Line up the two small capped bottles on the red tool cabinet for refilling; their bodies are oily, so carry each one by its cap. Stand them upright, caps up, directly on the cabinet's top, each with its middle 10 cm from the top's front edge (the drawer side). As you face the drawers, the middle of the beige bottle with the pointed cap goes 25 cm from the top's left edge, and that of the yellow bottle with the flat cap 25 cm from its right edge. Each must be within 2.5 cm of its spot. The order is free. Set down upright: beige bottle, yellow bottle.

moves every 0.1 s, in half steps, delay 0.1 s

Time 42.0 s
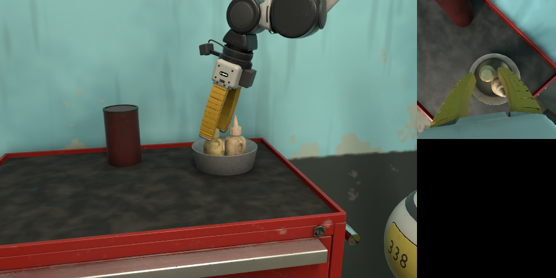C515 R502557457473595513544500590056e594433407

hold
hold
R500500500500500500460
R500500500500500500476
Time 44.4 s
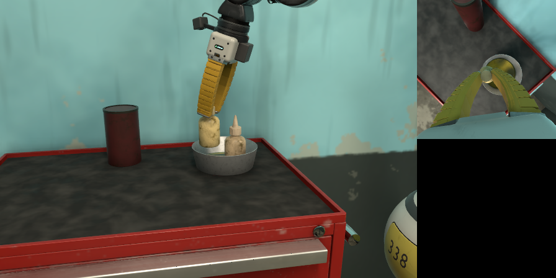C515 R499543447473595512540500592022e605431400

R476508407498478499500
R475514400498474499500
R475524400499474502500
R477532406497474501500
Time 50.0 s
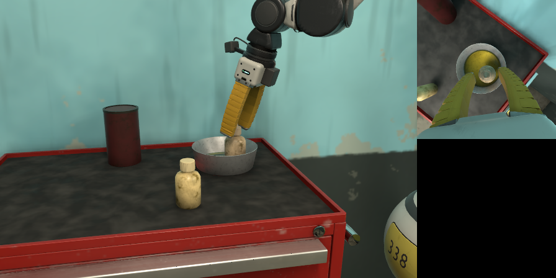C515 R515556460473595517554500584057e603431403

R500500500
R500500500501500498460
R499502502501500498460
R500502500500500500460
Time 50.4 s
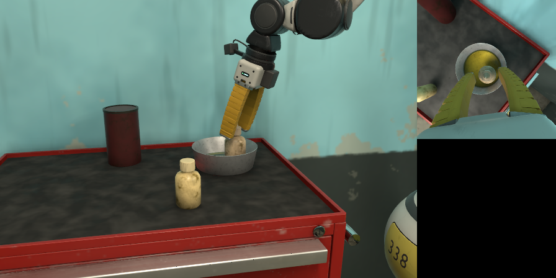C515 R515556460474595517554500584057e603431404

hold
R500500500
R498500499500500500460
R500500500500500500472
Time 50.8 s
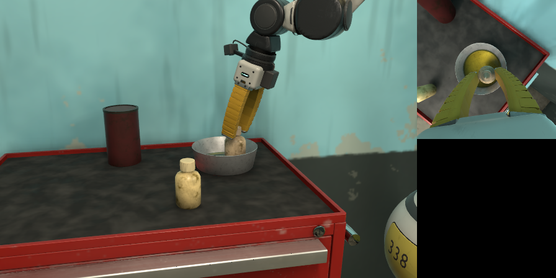C515 R515557460474595517554500584029e603431404

R500500500
hold
hold
R500486500
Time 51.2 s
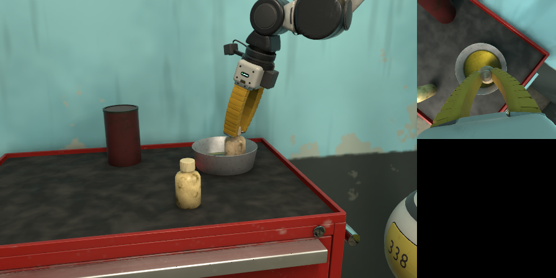C515 R515557460474595517554500584022e603431404

R500472500
R501458498
R498452499
R492454494
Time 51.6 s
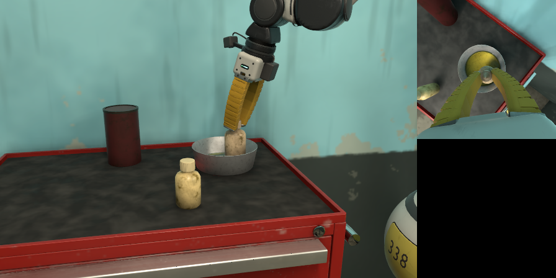C515 R515550459474595517554500584022e608431400

R487460490
R482470486
R483482484
R487492490
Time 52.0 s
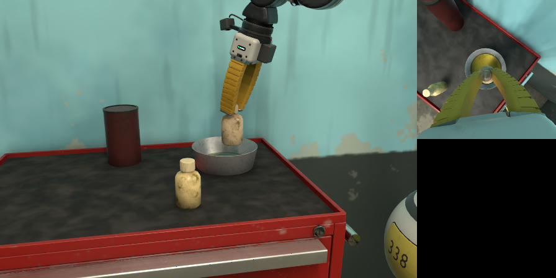C515 R512542457474595517554500584022e611430398

hold
hold
hold
hold
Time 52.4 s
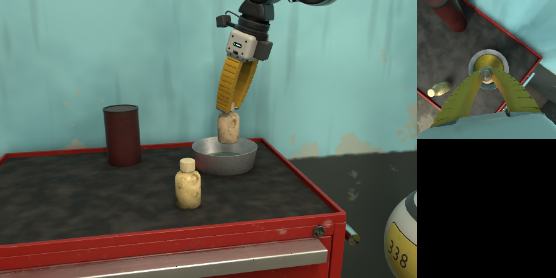C515 R511542456474595517554500584022e611430398

R484498487500496500500
R467498471500494500500
R446500453500490500500
R433500444500484500500
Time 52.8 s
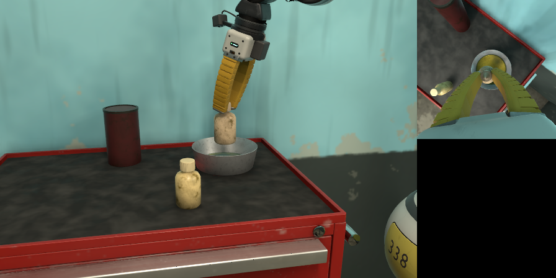C515 R506542452473595517552499586022e608430399

R422500437499480502500
R418500433499478502500
R416502430497478501500
R416504430497476501500
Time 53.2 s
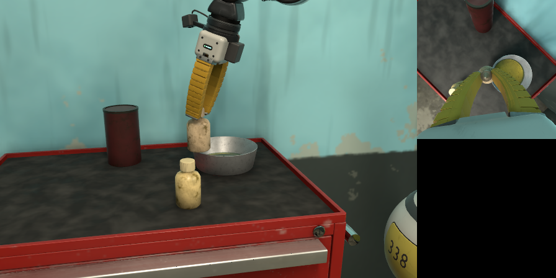C515 R492542441472595514541499591022e602431400

R416508432499476502500
R416512430499476502500
R416516430497476501500
R416520432497476501500
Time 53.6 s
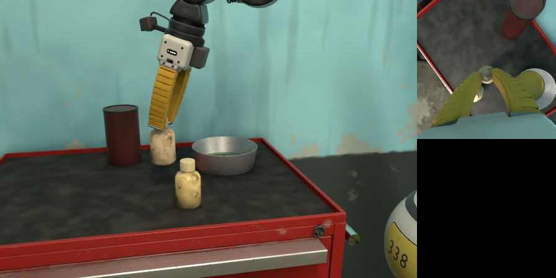C515 R475543426470595509526499597022e590434401

R418522433499478502500
R419524434499480502500
R426530439499484502500
R434536446499488502500
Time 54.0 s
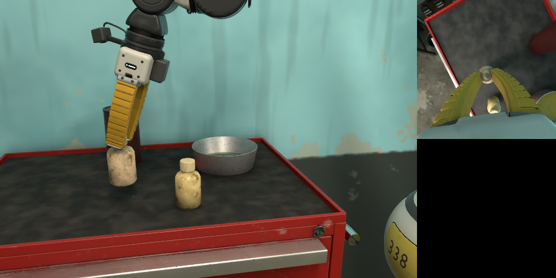C515 R458548411469595504510499599022e575439399

R455536464
R477532482
R492524494
R498516499498500499536
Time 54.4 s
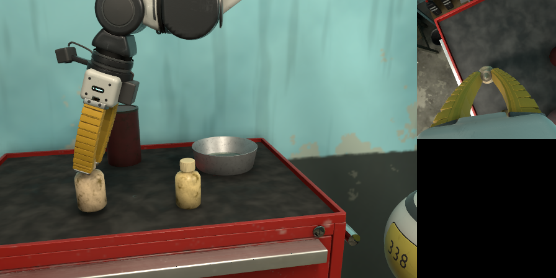C515 R448556403468595502505499600022e564445397

R500508500
hold
hold
hold
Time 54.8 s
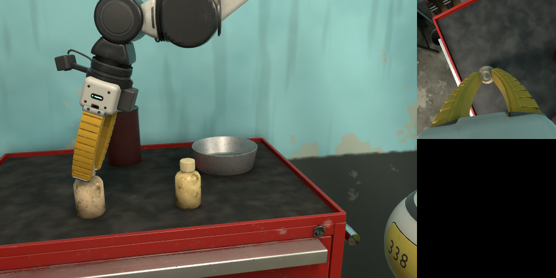C515 R448558403469595502505500600033e564446398

hold
hold
hold
R507482499500500500510
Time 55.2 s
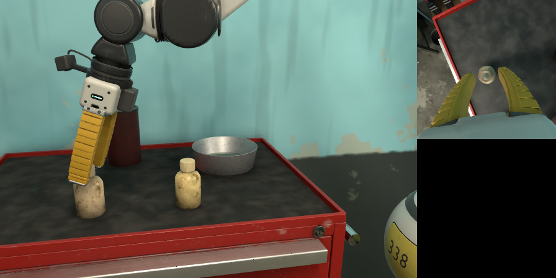C515 R448558403469595502505500600057e564446398

R513460499500500500540
R522434499500500500540
R529416499500500500540
R529406497500500500540
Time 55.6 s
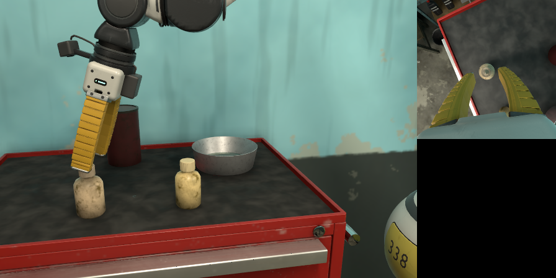C515 R450550403469595502505500600057e569443397

R527404498500500500538
R520424500
R513448501
R504474500
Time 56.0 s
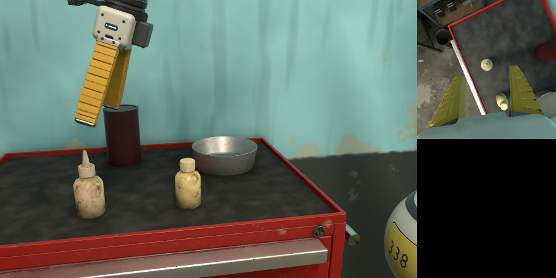C515 R456530402469595502505500600110e582436397

hold
R498500499
R500500500
hold
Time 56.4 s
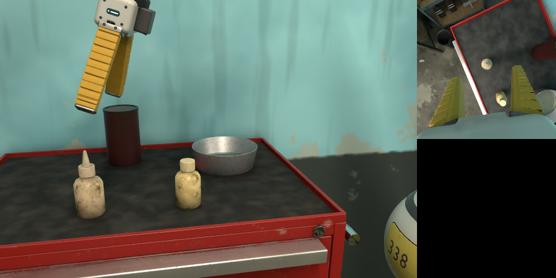C515 R457528402469595502505500600111e583436397

hold
hold
hold
hold
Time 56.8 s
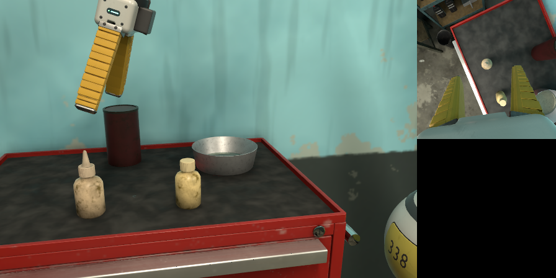C515 R457528402469595502505500600111e583436397

hold
hold
hold
hold
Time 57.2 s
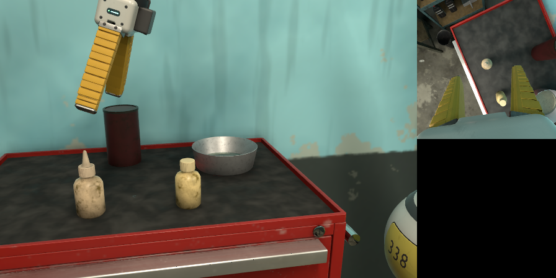C515 R457528402469595502505500600111e583436397

hold
hold
hold
hold
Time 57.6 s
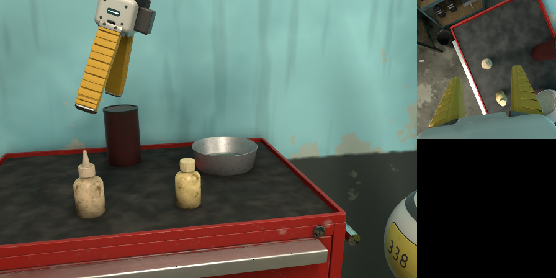C515 R457528402469595502505500600111e583436397

hold
hold
hold
hold
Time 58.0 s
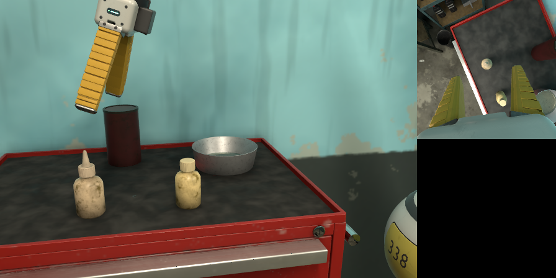C515 R457528402469595502505500600111e583436397

done
